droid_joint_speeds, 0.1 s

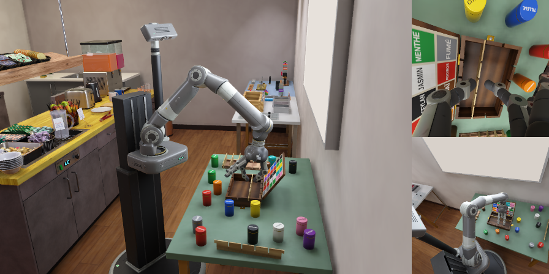R joints -46 37 -32 95 -3 73 131, 560 191 109, -12 -10 -99, -79 -60 16, 16, tips 0 -21 176, 30 122 160, 0 19 178, -30 117 164. Torso joints 754. Base. Camera 1450 -1094 864, -64 69 -33, 74 67 -3

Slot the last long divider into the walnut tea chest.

[0.49, 0.12, 0.13, -0.26, -0.19, -0.03, -1.01, 0.89, 0.000, 0.000, 0.000, 0.000, 0.002, -0.010, 0.000, 0.000, 0.000, 0.000, -0.006, 0.010, 0.001, 0.000, 0.000, 0.00]
